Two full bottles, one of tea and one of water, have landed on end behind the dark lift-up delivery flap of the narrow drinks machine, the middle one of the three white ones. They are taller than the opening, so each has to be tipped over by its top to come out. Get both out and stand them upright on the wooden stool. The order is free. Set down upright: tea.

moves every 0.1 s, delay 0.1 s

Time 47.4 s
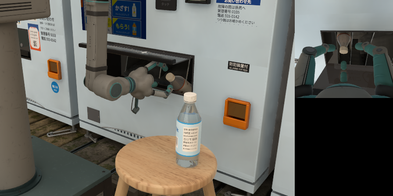C520 R514606580568514572442450565075t500457678i544526679m459523679e451490540

R513503514495500505500m496503499
R516504517493500507500m496502500
R518504519492500508500t500499500m497502500
R518505518491500508500m497502500
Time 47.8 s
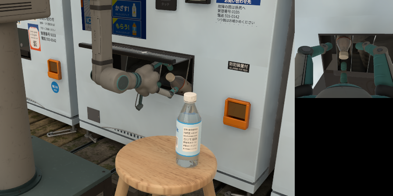C520 R519608586567524570446451568083t500449679i545526679m455525679e452486543

R518505518492500507500
R516507516493500507500m500501500
R512508513494500506500m502499500
R509506510495500504500
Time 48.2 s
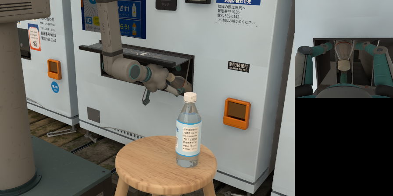C520 R527612593564537567450453573086t500448679i545526679m453527679e452482546

R506504507m502499500
R504503505
hold
Ri503498500
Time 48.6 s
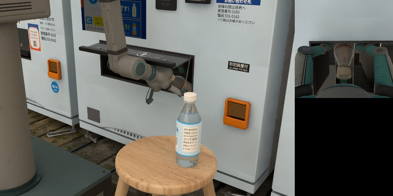C520 R530614597563541566451454574084t500448679i542528679m455526679e452483547

Ri504497500
Ri505497500
Rt500505500i499494500m504498500
Ri497495500
Rt500505500m504498500
Rt500505500i497496500m504497500
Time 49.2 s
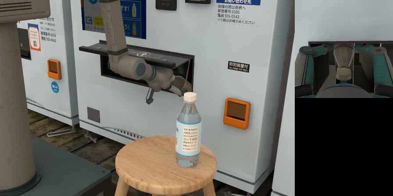C520 R530614597563541566451454574075t500453679i539524679m458524679e452483547

Rt500505500i497496500m504497500
Rt500505500i497496500m504498500
Rt500505500i497497500m504498500
Rt500500499i501499500m504498500
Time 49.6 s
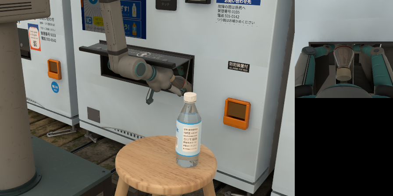C520 R530614597563541566451454574066t500457679i535522679m462522679e452483547

Rt500499500m504498500
Rm504498500
Rt500511497i489492496m510494496
Rt500522492i475485489m524486489
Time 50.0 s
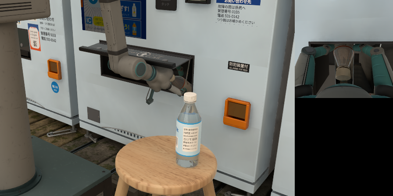C520 R530614597563541566451454574065t500456679i536522679m465520679e452483547

Rt500531486i465479480m534480479
R499497499501500499500t500529487m534481480
R498493498504500496500i467479481
R496489495508501492500t500528488m533481481
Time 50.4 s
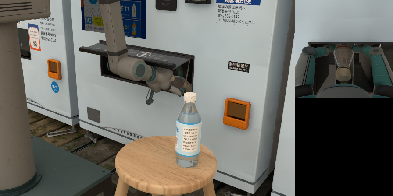C520 R529614597563539567450454573060t500460678i534521678m467520678e452484547

R494486493511501490500i466480481
R489487488511500489500
R485485483512500488500
R481487477511500489500
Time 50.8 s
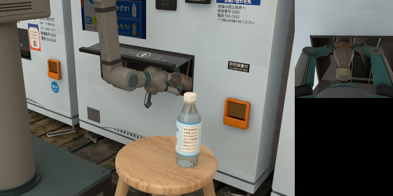C520 R526608593568519571444451567060t500460678i534520678m468520678e451490545

R477490472509500491500
R474491467508500493500
R472493463506500495500
R471494460502500498500i465482481m531480481
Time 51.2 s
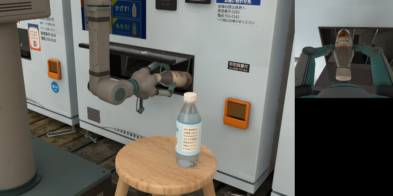C520 R515604580569503572439450561060t500459678i535520678m468520678e450496539

R472493460499500501500
R475492460495500505500e516477476
R478492459491499509500
R486490462489499511500
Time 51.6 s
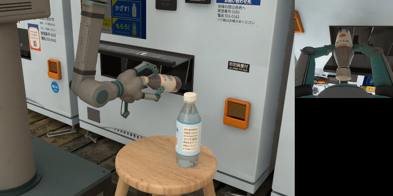C520 R503602562569511572441450564060t500459678i534520678m467519678e454490530

R491490466488500511500
R497490473489500510500
R499492479492500508500
R501494489496499504500
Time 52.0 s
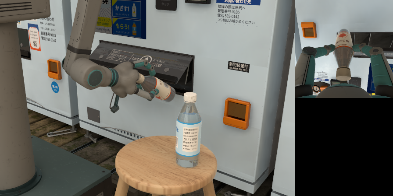C520 R500599548565535568450453573060t500459678i534520678m467519678e460470518

R501497496499499501500
hold
hold
R501491489493502506500e503473500
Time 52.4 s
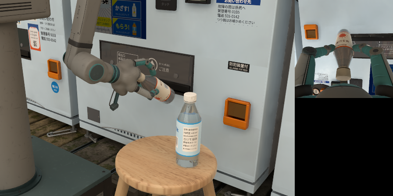C520 R500598546564538567450454573060t500459678i534521678m467519678e461465515

R501482478486503514500e504443498
R502477471482503518500e501428496
R500479465480504521500e495428495
R500479459480505522500e488432492
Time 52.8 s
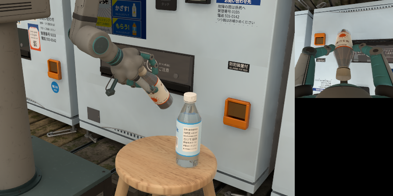C520 R500593536555564553463462585060t500459678i534521678m467519678e462445514

R500479452481506521500e481441486
R500479446482507520500
R501479441483507520500
R501483439486507517500i465482480
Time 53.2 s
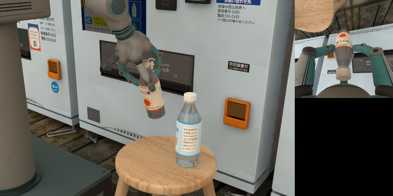C520 R499586514535590528481477596060t500460678i534521678m467519678e455419508

R501489440490507512500
R499498445493507509500
R500505450495506506500
R499510458496505504500
